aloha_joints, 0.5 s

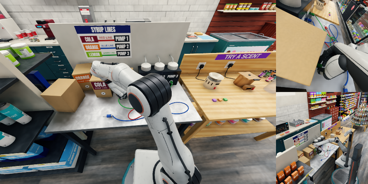R joints -44 28 81 -56 107 117, 544 325 60, 19 15 -97, -14 -97 -18, 12, tips 20 49 176, 34 83 178, 8 81 177, -14 61 79, -31 60 72. Torso joints 403. Base. Camera 22 163 622, 71 4 -70, 6 -100 0
[-0.767, 0.496, 1.417, -0.978, 1.859, 2.038, 0.09, 0.020, 0.049, 0.176, 0.034, 0.083, 0.178, 0.008, 0.081, 0.177, -0.014, 0.061, 0.079, -0.031, 0.060, 0.072, 0.403, 0.000, 0.000, 0.000]

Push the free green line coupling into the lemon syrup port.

[-0.760, 0.508, 1.398, -0.983, 1.864, 2.026, 0.00, 0.024, 0.074, 0.167, 0.032, 0.070, 0.173, 0.008, 0.071, 0.172, -0.014, 0.061, 0.079, -0.031, 0.060, 0.072, 0.403, 0.000, 0.000, 0.000]
